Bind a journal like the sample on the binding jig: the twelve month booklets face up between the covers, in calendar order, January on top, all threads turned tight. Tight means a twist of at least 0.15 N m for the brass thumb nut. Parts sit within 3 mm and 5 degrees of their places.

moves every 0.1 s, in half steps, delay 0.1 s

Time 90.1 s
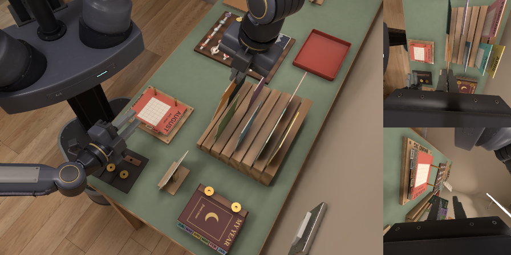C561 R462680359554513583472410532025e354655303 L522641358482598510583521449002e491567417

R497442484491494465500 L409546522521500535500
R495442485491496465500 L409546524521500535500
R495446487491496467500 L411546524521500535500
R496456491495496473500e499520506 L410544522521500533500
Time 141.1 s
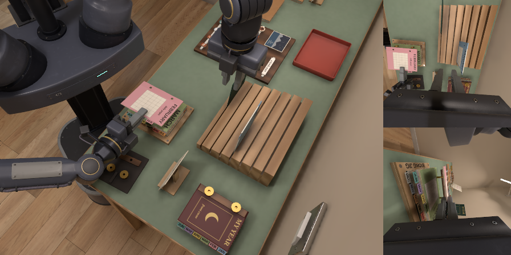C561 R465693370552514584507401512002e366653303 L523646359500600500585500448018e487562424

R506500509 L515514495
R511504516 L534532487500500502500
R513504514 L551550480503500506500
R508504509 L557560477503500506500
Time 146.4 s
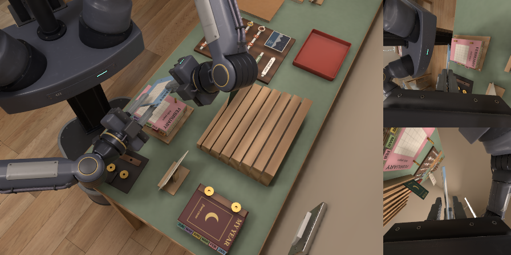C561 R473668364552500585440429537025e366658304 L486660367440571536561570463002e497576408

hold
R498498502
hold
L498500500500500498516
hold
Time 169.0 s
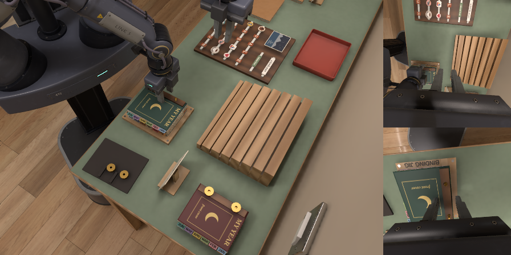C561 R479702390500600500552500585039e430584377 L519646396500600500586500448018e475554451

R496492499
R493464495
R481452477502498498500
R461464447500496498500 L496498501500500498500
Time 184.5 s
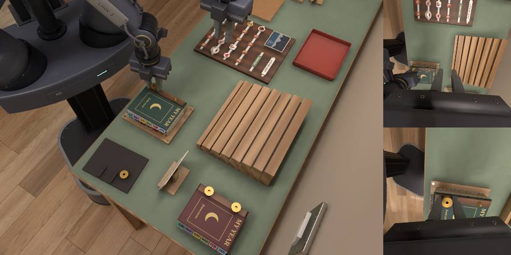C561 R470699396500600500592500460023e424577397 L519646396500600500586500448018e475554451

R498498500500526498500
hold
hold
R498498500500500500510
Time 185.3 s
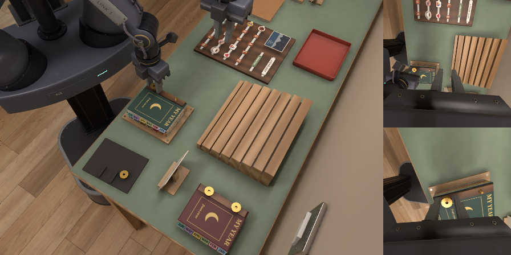C561 R470699396500600499575499434033e423577400 L519646396500600500586500448018e474554451

hold
R498500500500492500500
R498500500500454500500
R496500501500412500500
R496498499500390500500
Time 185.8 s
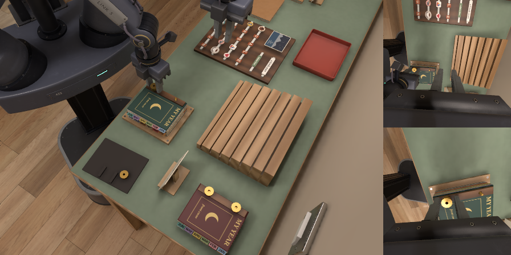C561 R470699396500600499583499444033e424577399 L519646396500600500586500448018e474554451

R498498500500386500500
R498498500500386500500
R498498500500388500500
R498498500500386500500
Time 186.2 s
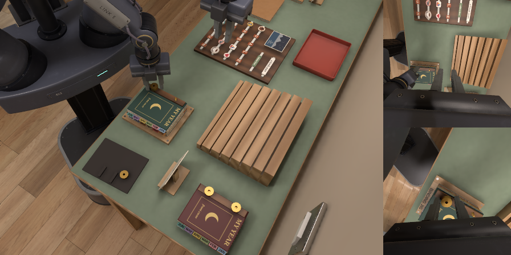C561 R470699396500600500598500520033e425577389 L519646396500600500586500448018e474554451

R498500500500388500500
R498500500500384500500
R496500501498386500500
R496498501498388500500
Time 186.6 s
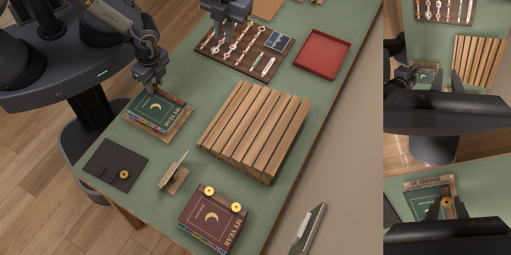C561 R470699396500600500551500586033e426578378 L519646396500600500586500448018e474554451

R496498501500388500500
R498498500500386500500
R498500500500386500500
R498500500498384500500
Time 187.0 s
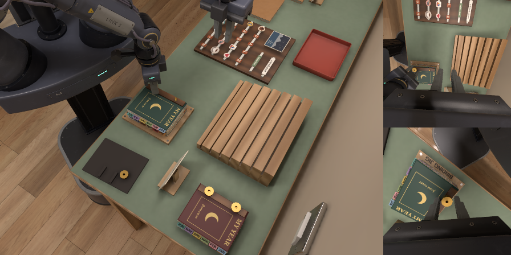C561 R470699396500600500473500596033e426581369 L519646396500600500586500448018e474554451

R498500500498388500500
R498498500500386500500
R498498500500386500500e501528453
R496498501500386500500
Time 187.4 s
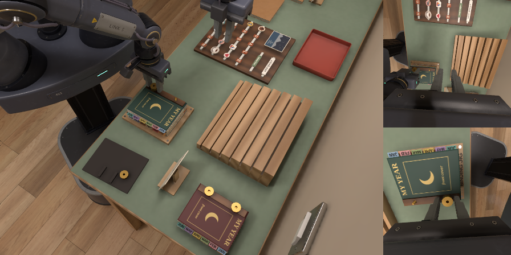C561 R470699396500600500411500545033e427585360 L519646396500600500586500448018e474554451

R496500501500386500500
R498498500500386500500
R498500500498386500500
R498498500498386498500
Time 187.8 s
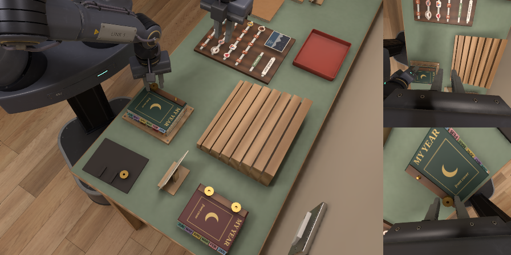C561 R470699396500600500406500465033e427591352 L519646396500600500586500448018e474554451

R496498501500384500500
R496500501500388500500
R498500500500388500500e500532471
R498500500500386500500
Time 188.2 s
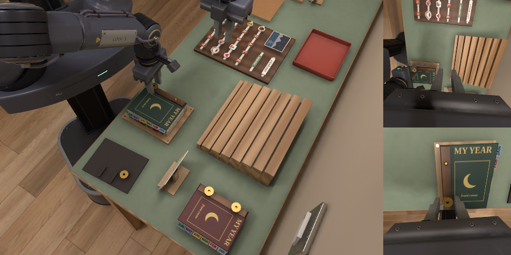C561 R470699396500600500462500407033e427597347 L519646396500600500586500448018e474554451

R498498498500392500500
R498498500500432500500
hold
R498500500500496498500
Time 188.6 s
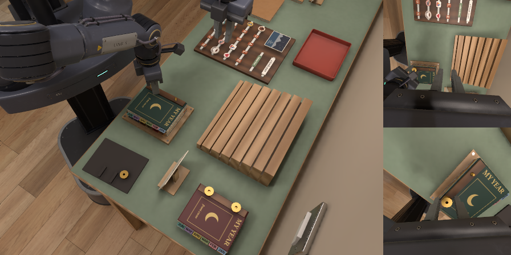C561 R470699396500600500530500405033e428602342 L519646396500600500586500448018e474554451

R498498500500500498468
hold
R498498500
hold
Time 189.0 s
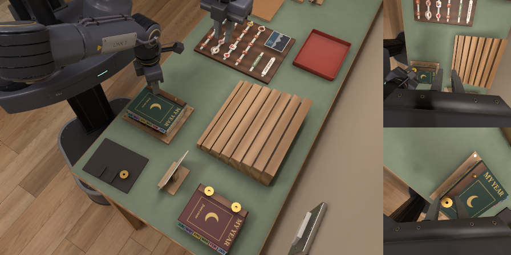C561 R470699396501600500532500405033e427601342 L519646396500600500586500448018e474554451

hold
hold
R496500501500508500500
R496500501500546500500
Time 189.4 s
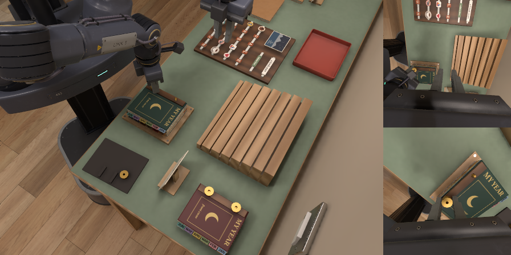C561 R470699396501600500532500405024e427601342 L519646396500600500586500448018e474554451

R498500500500586500500
R498500500500608500500e501482516
R498500502502612500500
R496500503502616500500
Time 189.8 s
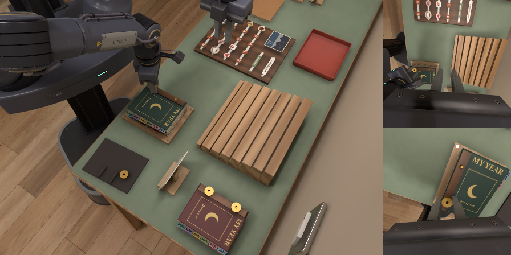C561 R470699396500600499482499402024e428598345 L519646396500600500586500448018e474554451

R498500502502616500500
R498498502502616500500
R498498502502614498500
R498500502500614498500
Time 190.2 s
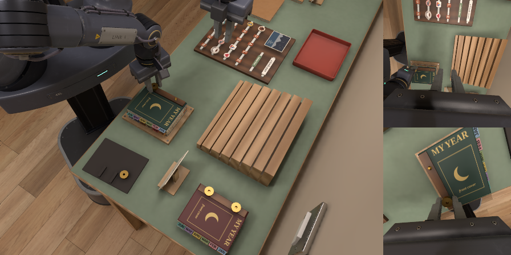C561 R470699396500600500415500447024e427593350 L519646396500600500586500448018e474554451

R498498502500614498500
R498498502502614498500
R498498502502614498500e498480529
R500498502502612498500
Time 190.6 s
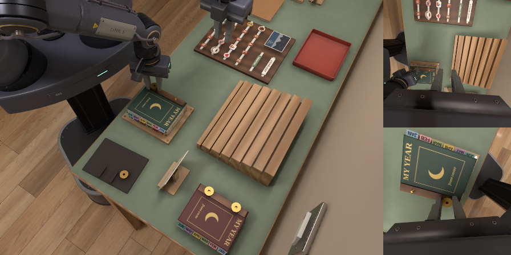C561 R470699396500600499404500527024e427587358 L519646396500600500586500448018e474554451

R500500500502612500500
R500500500502614500500
R498500500500616498500
R498498500500614498500
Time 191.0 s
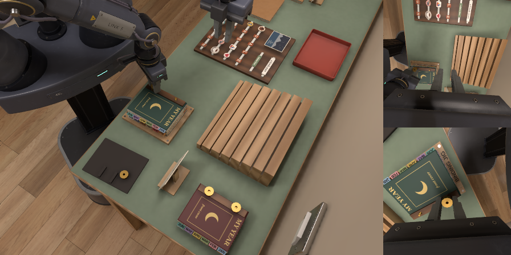C561 R470699396500600500454500589024e427583365 L519646396500600500586500448018e474554451

R498498500500612500500
R498500500500614500500
R498500502500612500500
R498500502500614498500
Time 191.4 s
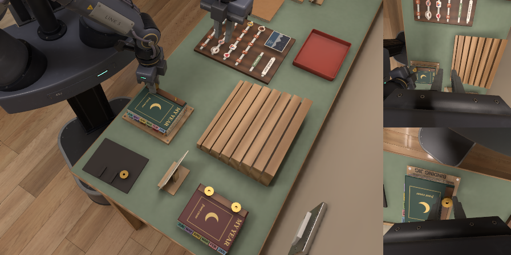C561 R470699396500600500533500594024e426579375 L519646396500600500586500448018e474554451

R498500500502616498500
R498498500502616498500
R498498500502616498500
R498498502500614498500
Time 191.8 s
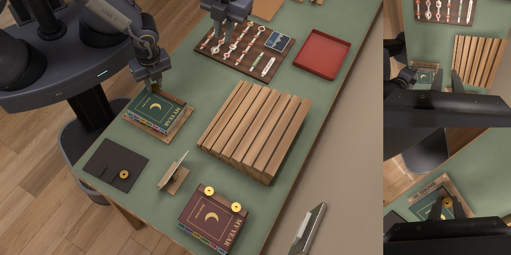C561 R470699396500600500592500539024e425577386 L519646396500600500586500448018e474554451

R498500500500612498500
R500500500502612498500e498502539
R500498500502608498500
R500498500500568498500
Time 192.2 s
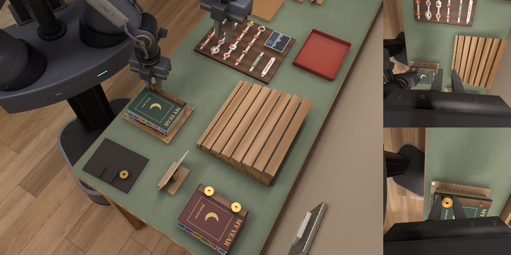C561 R470699396500600500591500459024e424577396 L519646396500600500586500448018e474554451

hold
R498498500500504498500
hold
R498498498500500500510
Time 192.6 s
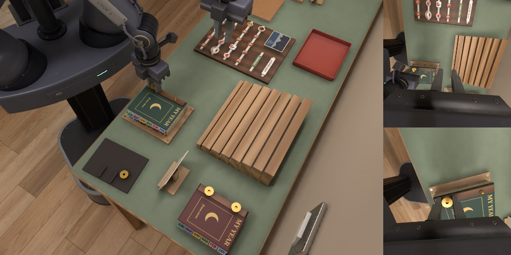C561 R470699396500600500575500434024e423577400 L519646396500600500586500448018e475554451

R498498500500500500508
hold
hold
hold
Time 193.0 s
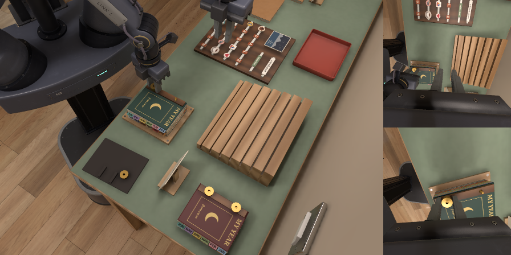C561 R470699396500600500575500434032e424577399 L519646396500600500586500448018e474554451

hold
R498500498500492500500
R498500498500454500500
R496500501500412500500
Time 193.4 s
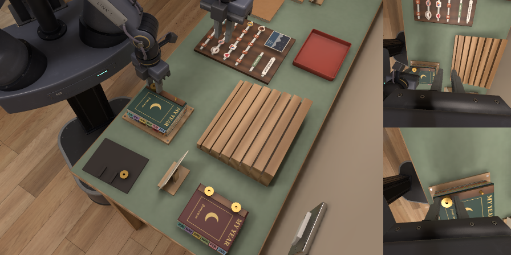C561 R470699396500600500578500437032e424577399 L519646396500600500586500448018e474554451

R496498503498388500500
R498498500498386498500
R498498500500386500500
R498500500500384500500
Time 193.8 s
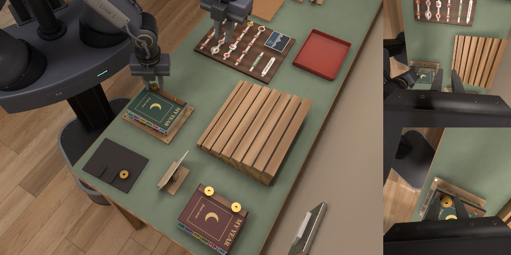C561 R470699396501600499600499510032e424577391 L519646396500600500586500448018e474554451

R498498500500384500500
R498498500500388500500
R498498500500386500500e505512444
R498500500498386500500
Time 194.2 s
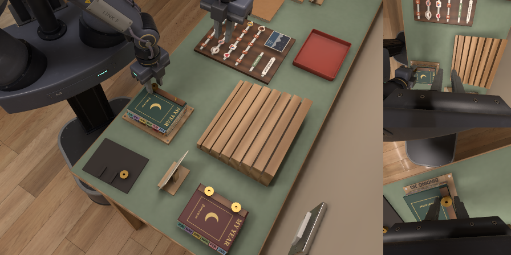C561 R470699396501600500560500580032e425577381 L519646396500600500586500448018e474554451

R496500501498388500500
R496498501500386500500
R498498500500386500500
R498500500500386500500
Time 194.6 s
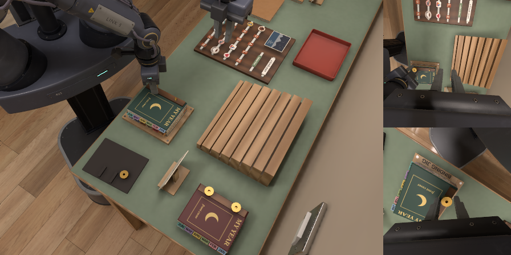C561 R470699396501600500482500598032e426580370 L519646396500600500586500448018e474554451

R498500500498386500500
R496500501498388500500
R496498501500384500500
R498498500500386500500
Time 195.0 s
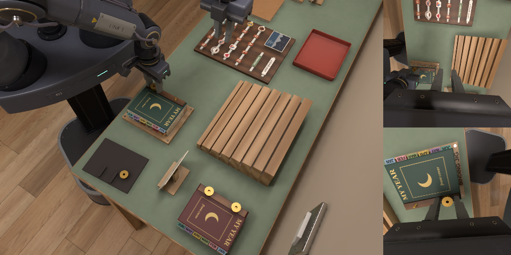C561 R470699396501600500416501554032e427585362 L519646396500600500586500448018e474554451

R498498500500386500500e502532457
R498500500498388500500
R498500498498386500500
R496500501500384500500
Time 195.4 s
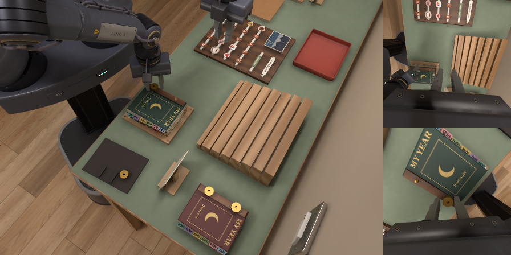C561 R470699396500600499403500475032e427591353 L519646396500600500586500448018e474554451

R496498501500388500500
R496498501500384500500
R498498500500386500500
R498500500500386500500
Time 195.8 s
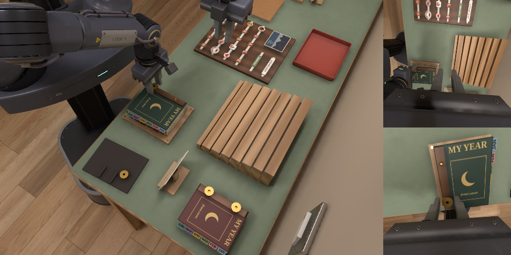C561 R470699396500600500453500412032e427596347 L519646396500600500586500448018e474554452

R498500502500388500500e502530477
R498498500500392500500
R498498500500430500500
R496500501500472498500
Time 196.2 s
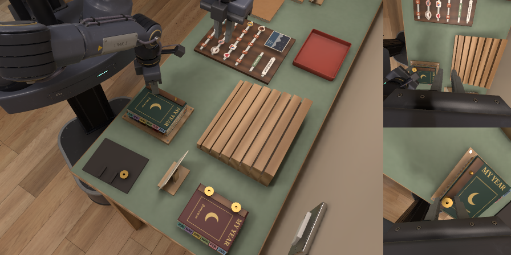C561 R470699396500600500527500404032e428602343 L519646396500600500586500448018e474554452

hold
R498498500500500500468
hold
hold
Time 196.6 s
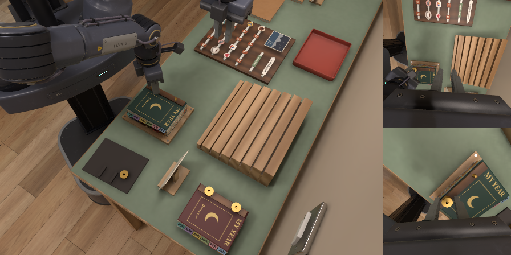C561 R470699396500600500533500405032e428602342 L519646396500600500586500448018e474554451

hold
hold
hold
R496500501500508500500
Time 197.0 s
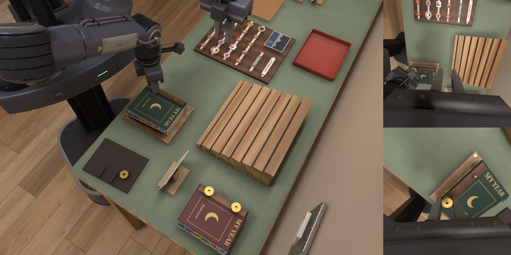C561 R470699396500600500532500405024e428602342 L519646396500600500586500448018e474554451

R496500501500546500500
R496500501500588500500e500484512
R496500501500608500500
R496500501500614500500
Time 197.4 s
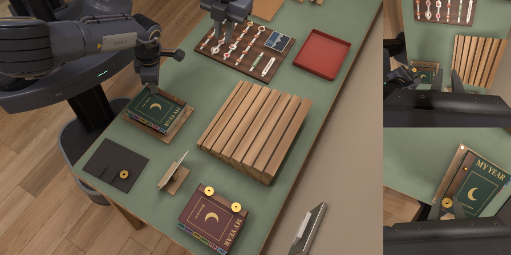C561 R470699396500600500491500400024e428600344 L519646396500600500586500448018e474554451

R496500503502614500500
R498500502502614500500
R498500502502614500500e500478522
R498500502500614498500
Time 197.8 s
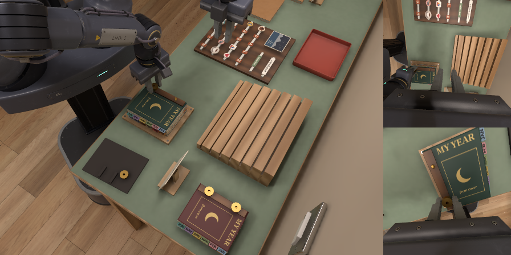C561 R470699396500600500421500438024e427594349 L519646396500600500586500448018e474554451

R498500502500616498500
R498500502502612498500
R500500502502612498500
R500500502502614498500e498480531
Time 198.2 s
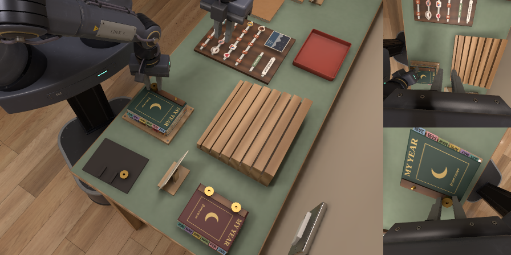C561 R470699396500600500401500516024e427589355 L519646396500600500586500448018e474554451

R500500502502614498500
R500500500502614498500
R500500500500614500500
R500500500500616500500
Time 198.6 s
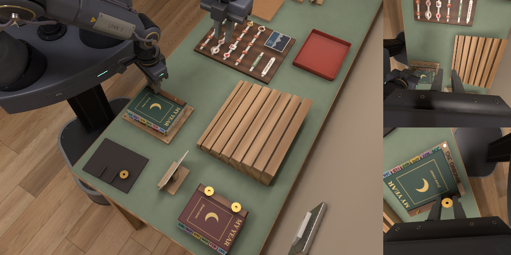C561 R470699396500600500444500583024e427584362 L519646396500600500586500448018e474554451

R498500502500616498500
R498500502500616498500
R498500502502614498500
R500500500502612500500
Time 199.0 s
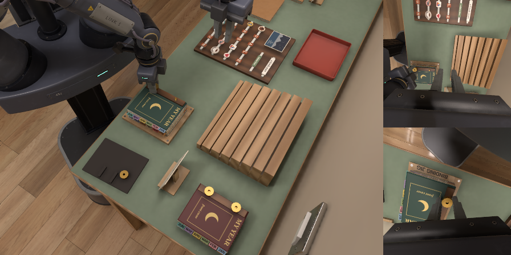C561 R470700396500600499523501597024e426580373 L519646396500600500586500448018e474554451

R500500500502614498500
R500500502500616498500
R500500502500616498500
R500500500502616498500e498496541
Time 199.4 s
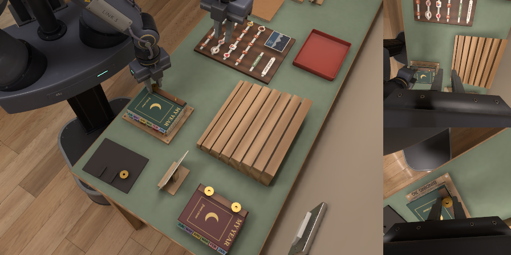C561 R470700396500600499587501549024e425578383 L519646396500600500586500448018e474554451

R500500500502616498500
R498500500502614498500
R498500500500614498500
R498500500500608498500
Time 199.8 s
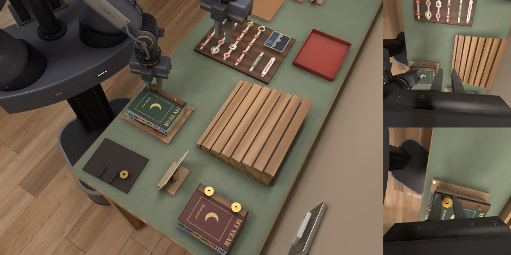C561 R470700396500600500595500469024e424577392 L519646396500600500586500448018e474554451

R498498500500566498500
R498498500500526498500
R498498500500504500500
hold
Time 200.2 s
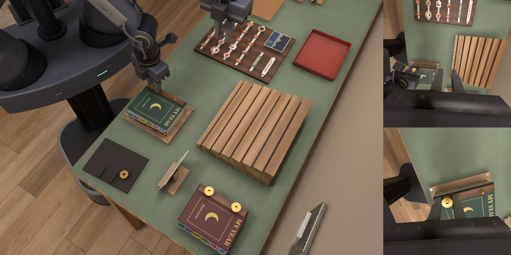C561 R470700396501600500575499434024e423577399 L519646396500600500586500448018e474554451

hold
R498498500500500498510
R498498500500500498508
hold
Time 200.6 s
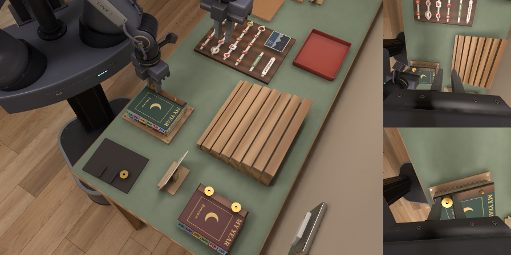C561 R470700396501600500575499434024e424577399 L519646396500600500586500448018e474554451

hold
R498500500500492500500
R496500501500452500500
R496500501500410500500
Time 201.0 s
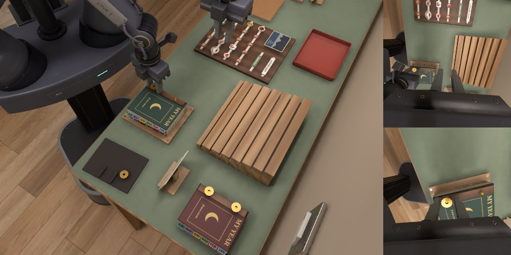C561 R470700396501600500578499438032e424577399 L519646396500600500586500448018e474554451

R498498498498388500500
R498498498498384500500
R498498500500384500500e507504444
R498500500500382500500
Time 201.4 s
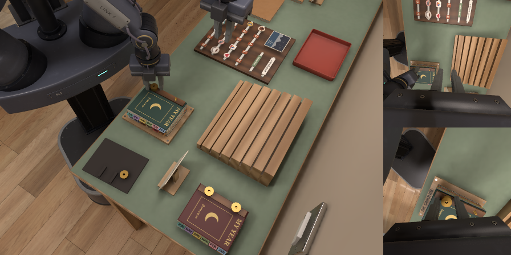C561 R470700396501600500599500512032e424577391 L519646396500600500586500448018e474554451

R498500500500384500500
R496498501498386500500
R498498500498384500500
R498498500500386500500
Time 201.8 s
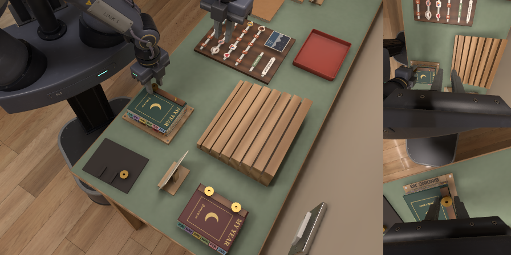C561 R470700396501600499558500581032e426578380 L519646396500600500586500448018e474554451

R498500500500382500500
R496500501500382500500
R496500503500384500500e504524448
R496498501498384500500
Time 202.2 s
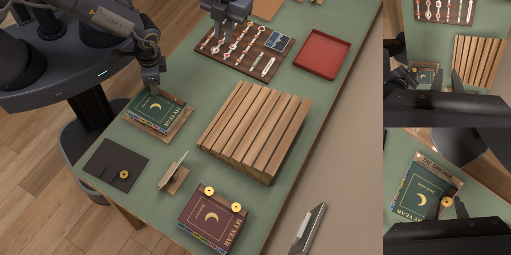C561 R470700396501600500478500598032e426581370 L519646396500600500586500448018e474554451

R498498500498384500500
R498498500500386500500
R498500500500384500500
R496500501498384500500
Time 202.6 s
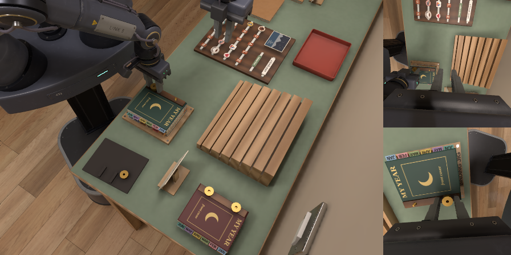C561 R470699396501600500413500550032e427586360 L519646396500600500586500448018e474554452

R496500501498384500500
R498498500500384500500
R498498500500384500500
R498498500500386500500e501532465
